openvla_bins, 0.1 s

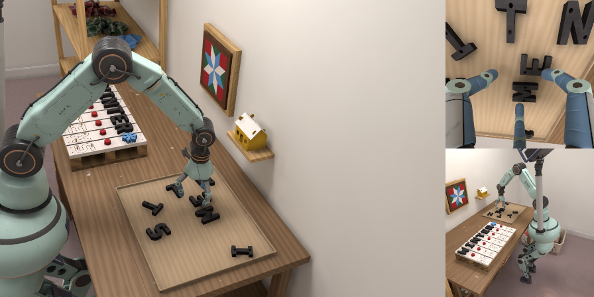R -88 152 1499, -11 80 59, 99 3 14, 83, tips 0 -49 147, 43 25 147, -43 24 147. Base. Camera 1077, 9 -81 -58

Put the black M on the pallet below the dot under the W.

134 135 127 128 131 130 149 128 128 128 128 128 128 128 128 128 128 128 128
